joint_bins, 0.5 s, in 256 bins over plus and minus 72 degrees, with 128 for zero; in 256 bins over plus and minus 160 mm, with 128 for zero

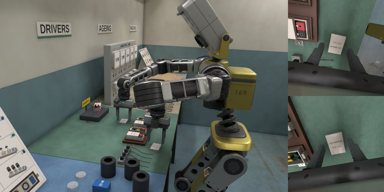R joints 84 22 -101 76 -92 75 -38, 507 -100 23, 0 0 -100, 100 4 0, 58. L joints 92 45 -114 136 74 -73 -3, 278 146 43, 0 0 -100, -99 10 0, 58. Torso joints 387. Base. Camera 148 1097 545, 19 -94 -29, -98 -21 4

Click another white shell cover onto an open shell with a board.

127 128 128 127 127 127 128 134 128 128 128 128 128 128 128 134 128 128 128 128
